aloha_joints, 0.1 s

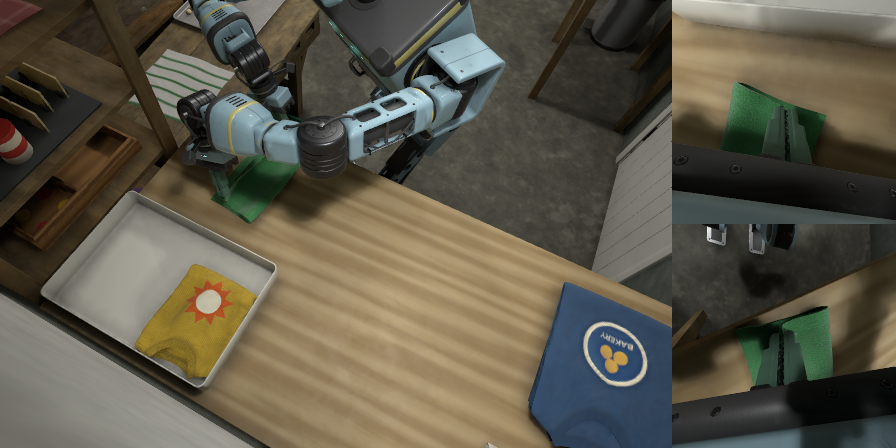R joints 114 29 -87 121 95 -72 66, 359 -6 56, -19 35 -92, -37 84 40, 3. L joints 127 5 -104 72 81 -101 -87, 589 88 57, 13 46 -88, 49 -80 -35, 2. Torso joints 340. Base. Camera 701 698 991, -28 -37 -89, -84 54 4
[2.212, 0.094, -1.812, 1.257, 1.406, -1.764, -1.523, 0.02, 1.998, 0.503, -1.518, 2.112, 1.662, -1.258, 1.156, 0.03, 0.340, 0.000, 0.000, 0.000]

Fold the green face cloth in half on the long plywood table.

[2.188, 0.046, -1.821, 1.186, 1.394, -1.759, -1.540, 0.00, 1.970, 0.543, -1.520, 2.106, 1.666, -1.246, 1.103, 0.00, 0.340, 0.000, 0.000, 0.000]
